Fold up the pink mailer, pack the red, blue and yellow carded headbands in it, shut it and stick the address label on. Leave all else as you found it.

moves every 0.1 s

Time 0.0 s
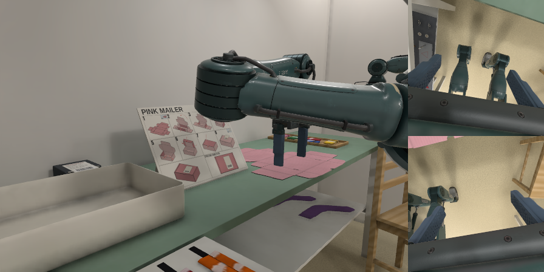C510 R665536520500600499568501574110e723475471 L558542419500600500567500574110e513499359

R500500500500500500490 L500500500500500500490
R492508494489497509500 L498499498502491492500
R479519486472494522500 L494496495504477480500
R471522483468493526500 L495491499506469472500
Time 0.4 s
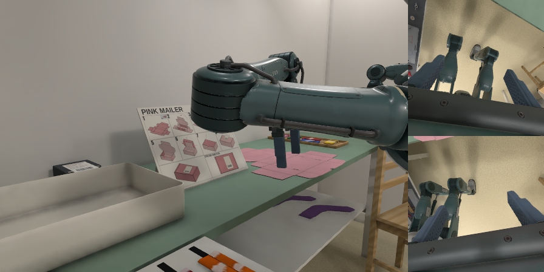C510 R660541516481594473560533573100e723482475 L556540418519598506548485587100e512502352

R469516486477495519500 L500487506506468470500
R470509488486497511500 L503481512506470470500
R470506490491498507500 L502476518506470469500
R470505491493499506500 L498470523506470468500e502510476
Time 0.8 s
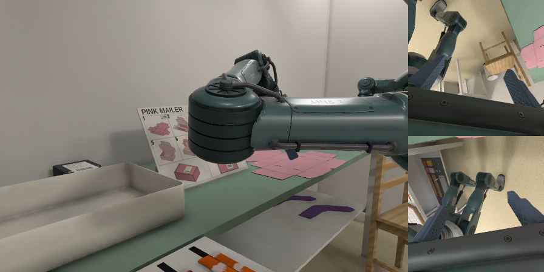C510 R647544511468583454549556566100e720495484 L556531424551580532494467594100e512509338

R470504491495499504500 L493465526506470467500e502507477
R470502492497500502500 L485459528507469466500
R470502493498500501500 L478456530506469464500
R470500493 L469453530506470462500
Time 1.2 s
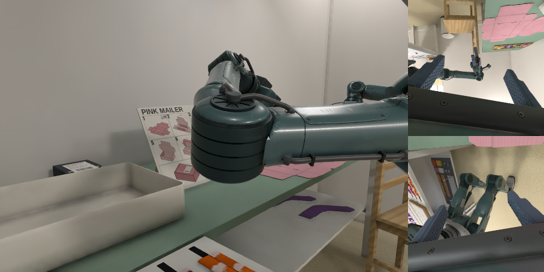C510 R634545507466579450547561564100e715510491 L549513436562544565438477575100e513512330

R471501493 L460453530506470461500
R471500494501501500500e478524512 L451453528506470460500
R471499494501502499500 L442454525506470458500
R470499494502502498500 L432458522506470456500
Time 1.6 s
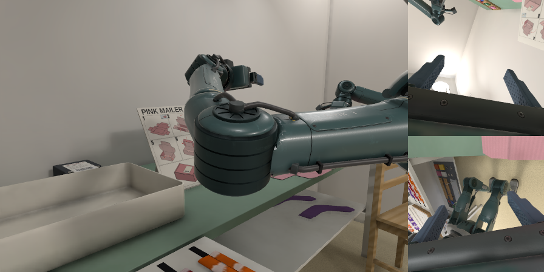C510 R621545504466580451549559564100e705522496 L526493447541504591410521539100e514514326

R470499494502501498500 L425463518506470455500
R471498495503501498500 L421471513506471454500
R471498495503501497500 L419480508507472453500
R478499496503501498500 L439489504505479465500
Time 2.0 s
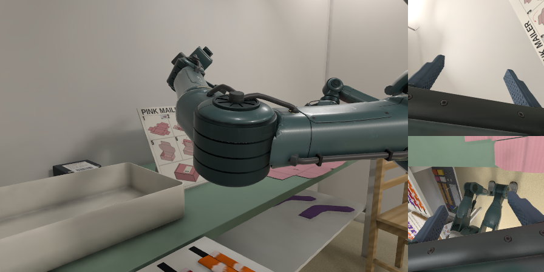C510 R609544502469584455552555566100e692529501 L492482451495482598433574510100e514512327

L472496502503490484500
L495499501
hold
hold
hold
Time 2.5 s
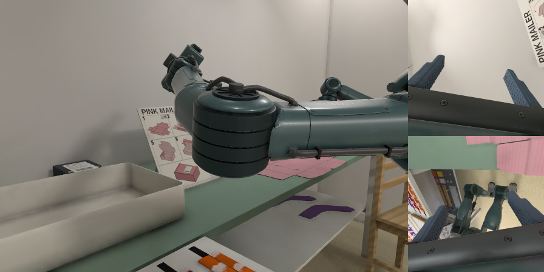C510 R608544502469584456552554566100e689529501 L488482451489481598438578508100e513510327

hold
L502500501
L502500501
hold
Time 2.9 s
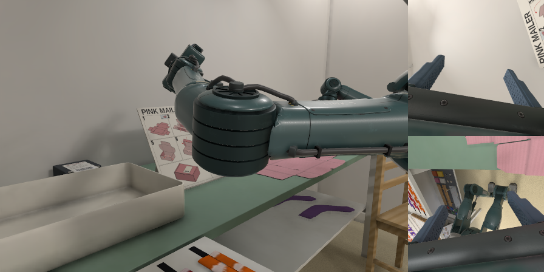C510 R608544502469584456552554566100e689529501 L489482452489481598438578508100e513510327

hold
R498500500500500499500 L495500500500498496500
R487499498502501498500 L468503500502490480500
R476498496503501497500 L439508498505480462500
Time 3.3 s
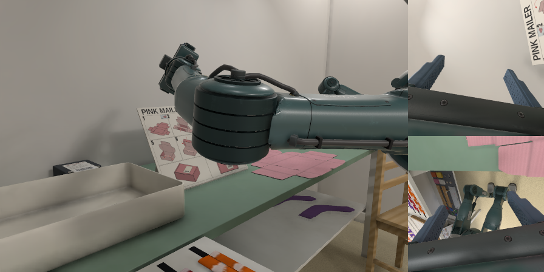C510 R604544501470586458554552567100e687530502 L480483451476482595454589505100e513507327

R471497495504502496500e470500507 L429517496506476454500
R471497495505502496500e471491508 L434526493506475453500
R471497495505502496500e470490507 L446534492505475454500
R470497495505502496500e470490506 L456541491504475454500e501478521
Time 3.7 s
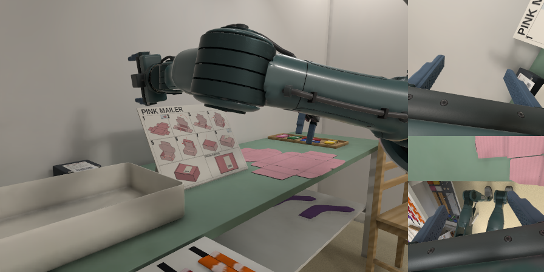C510 R592543498475590465559543568100e674528505 L454494448438504578519598510100e514494334

R470497495505502496500e470489504 L469546492503476455500
R471496496506502496500e470487503 L481548492502477457500
R471496496506502496500e470484502 L494547493500478460500
R471497495506502496500e469485500 L504546494499479461500
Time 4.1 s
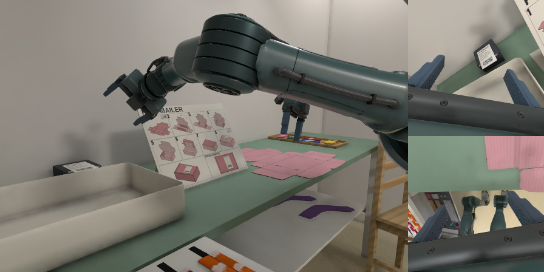C510 R579541496480594473563533570100e660522506 L448514445430544556566570528100e514488343

R471497495506502496500e468487498 L514543495498480463500
R471496496506502495500e469483497 L522539495496481465500
R471496496505502495500e468481495 L530534495494483467500
R471496496506502496500e469482493 L535529495493484469500
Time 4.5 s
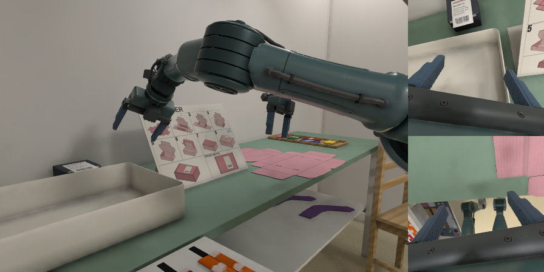C510 R566540494487597482567522570100e646515505 L458530443449578536583532546100e515488353

R470496495506502496500e467486490 L539523495492484471500
R471497495506502496500 L542519494491485473500
R470496495506502495500 L545513494490487474500
R471496496506502496500 L546508493489488475500
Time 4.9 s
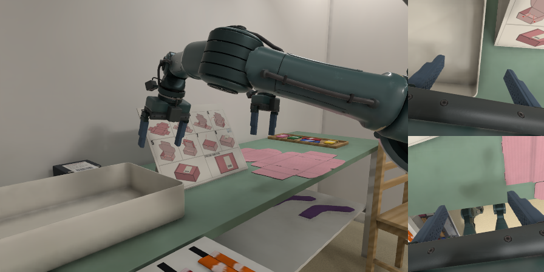C510 R554538492493599491571511570100e631509499 L477537441479596517579506561100e516488361

R471496495506502496500 L546503492487490476500e506497520
R473497496506502496500 L543499492487491479500
R483498497 L526497495492495487500
R494500499 L509499498497498495500
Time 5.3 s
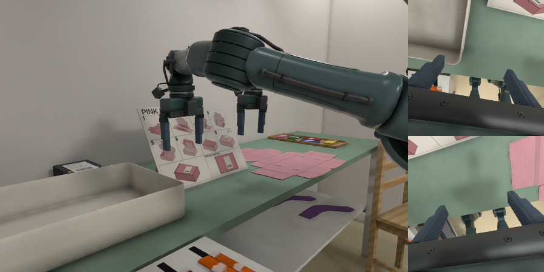C510 R545537490497600497572504569100e619504491 L491537438503600503573496569100e518487368

hold
hold
hold
hold
L499501500
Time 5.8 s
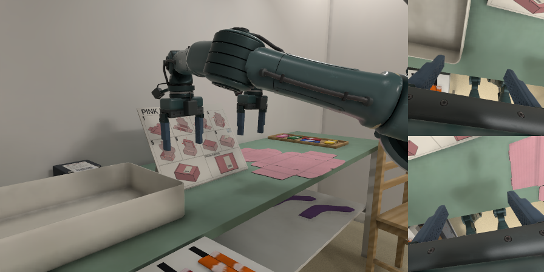C510 R545537491497600497572504569100e619504491 L491537439503600503572496569100e518488368

L498501500
hold
hold
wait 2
B500498500
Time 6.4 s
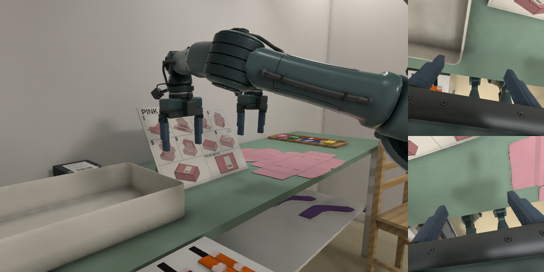C510 R545537491497600497572504569100e619504491 L491537439503600503572496569100e518488368

B501495500
B501493500
L500500500 B501490500
B502488501
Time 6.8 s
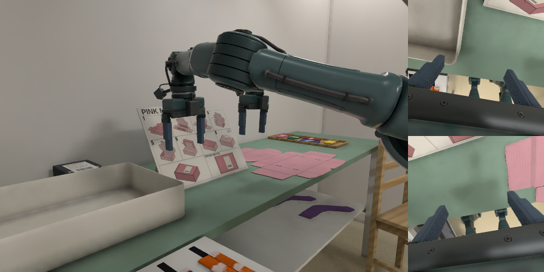C510 R547537493497600497572504569100e621504494 L492537441503600503572496569100e519488370

B502485501
B502483501
B502481501
B503479501
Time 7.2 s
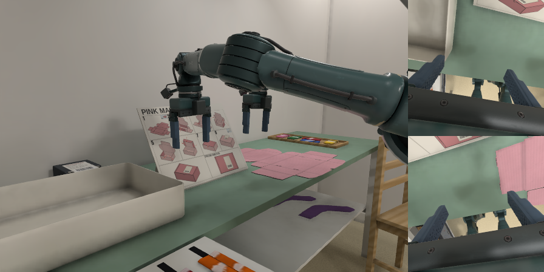C510 R551537499497600497572504569100e624504499 L497537447503600503572496569100e524488376

B504476501
B504474501
B504472501
B504470501
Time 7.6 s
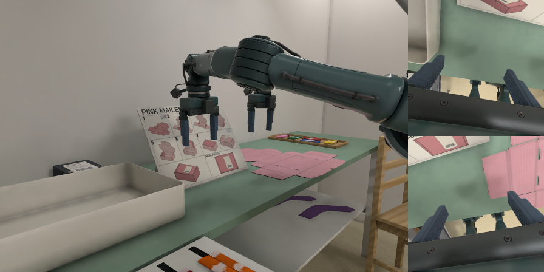C510 R557537509497600497572504569100e630504509 L503537456503600503572496569100e530488385

B504469501
B504468501
B504466501
B505464501
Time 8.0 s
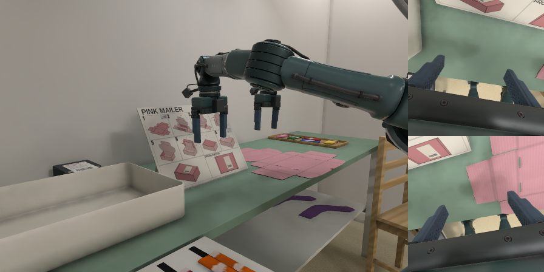C510 R565537520497600497572504570100e638504520 L511537467503600503572496570100e538488396

B505463502
B505462502
B505461501
B506461501
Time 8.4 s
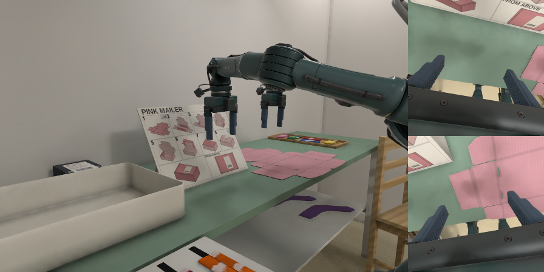C510 R573537532497600497571504570100e647504534 L519537479503600503571496570100e547488409

B506460502
B506460502
B505459502
B505459501
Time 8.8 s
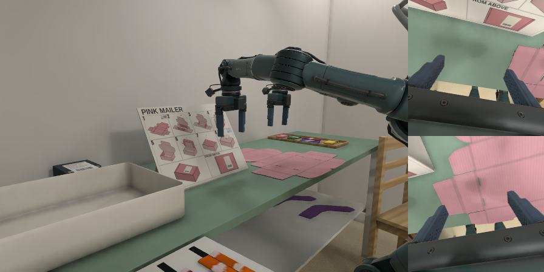C510 R583537548497600497571504570100e656504548 L529537494503600503571496570100e557488423

B505459501
B506460501
B506461502
B506460502
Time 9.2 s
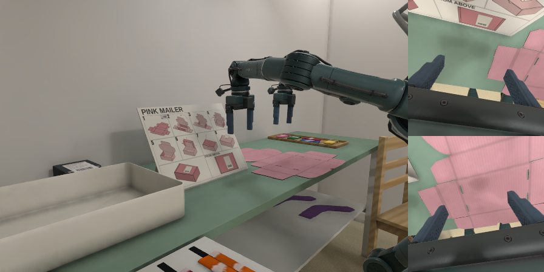C510 R592537562497600497571504571100e665504563 L539537508503600503571496571100e567488437

B505461502
B505462501
B505464501
B505465501
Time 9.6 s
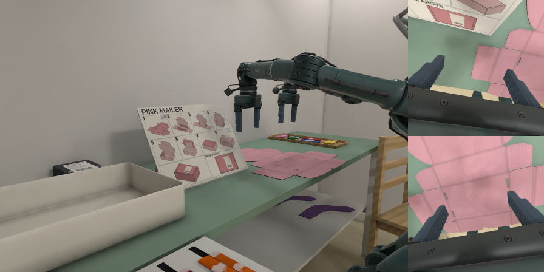C510 R601537575497600497570504571100e674504576 L548537522503600503570496571100e576488450

B504466502
B504467502
B504469501
B504470501
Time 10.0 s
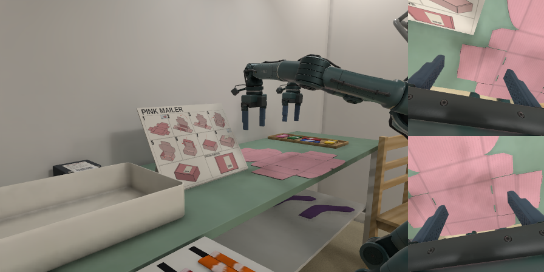C510 R608537586497600497570504571100e681504588 L555537533503600503570496571100e584488462

B504472501
B504475501
B503477501
B503479501
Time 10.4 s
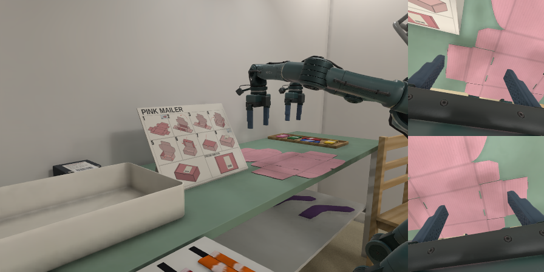C510 R613537595497600497570504571100e687504598 L561537541503600503570496571100e590488471

B503481501
B502483500
B502485500
B502488500
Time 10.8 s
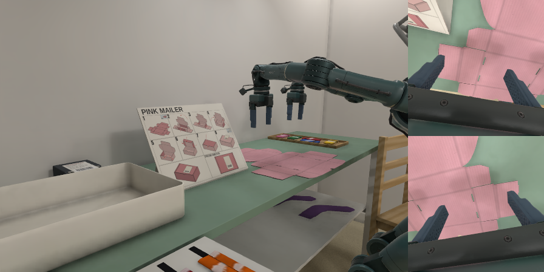C510 R617537601497600497570504571100e691505604 L565537547503600503570496571100e594488477

B501491501
B501493501
B500495500
hold
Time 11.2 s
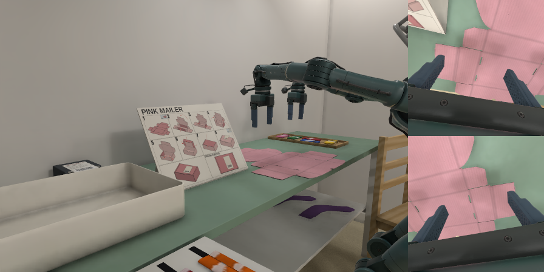C510 R618537603497600497570504572100e692504607 L566537549503600503570496572100e596488480

hold
hold
hold
hold
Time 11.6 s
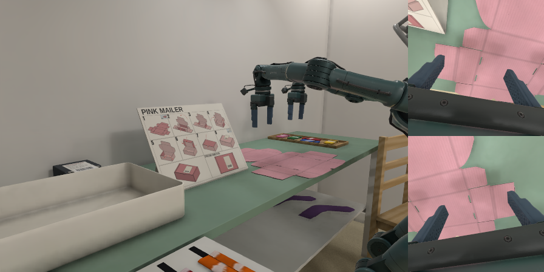C510 R618537603497600497570504572100e692504607 L566537549503600503570496572100e596488480

R498518497 L502518502
R495536494 L503536503
R495545495 L502545503
R496544496 L502544503
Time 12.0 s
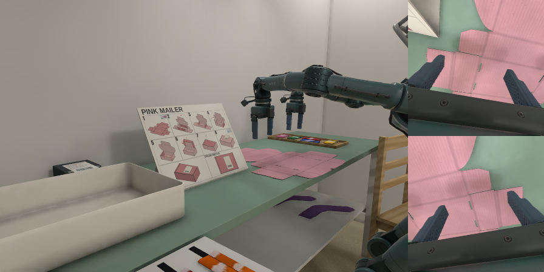C510 R617552601497600497570504571100e692511607 L567552550503600502570496572100e594493480

R498544497 L502544501e497517502
R499544498 L501544501e498517502
R500544500 L500543500e498519503
R501542501 L500541500e499519502
